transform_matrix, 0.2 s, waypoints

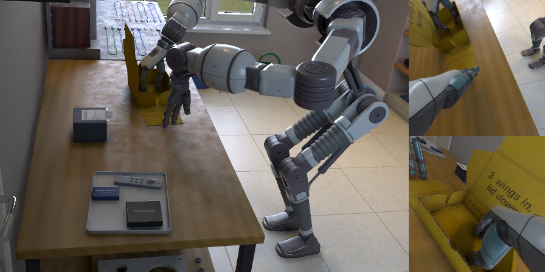R 734 -119 783, 0 -1 -100, 91 42 0, 43, tips 21 26 153, 30 89 154, 6 90 155. L 673 311 821, -15 51 -85, -24 81 53, 35, tips 74 -127 92, 38 -177 119, 5 -189 126. Base. Camera 1028 1817 1633, -24 -85 -48, -97 22 9
right matrix: -0.416 0.909 0.003 0.734 0.909 0.416 -0.008 -0.119 -0.008 0.000 -1.000 0.783; gripper: 0.043; thumb: 0.021 0.026 0.153; index: 0.030 0.089 0.154; middle: 0.006 0.090 0.155
left matrix: -0.961 -0.236 -0.145 0.673 -0.277 0.812 0.513 0.311 -0.003 0.533 -0.846 0.821; gripper: 0.035; thumb: 0.074 -0.127 0.092; index: 0.038 -0.177 0.119; middle: 0.005 -0.189 0.126
base: 0.000 0.000 0.000

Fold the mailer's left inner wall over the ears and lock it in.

right matrix: -0.415 0.910 0.000 0.735 0.910 0.415 -0.013 -0.121 -0.011 -0.005 -1.000 0.770; thumb: 0.022 0.027 0.153; index: 0.029 0.089 0.154
left matrix: -0.962 -0.227 -0.154 0.676 -0.274 0.804 0.527 0.299 0.004 0.549 -0.836 0.817; thumb: 0.075 -0.127 0.092; index: 0.038 -0.176 0.120; middle: 0.007 -0.189 0.125
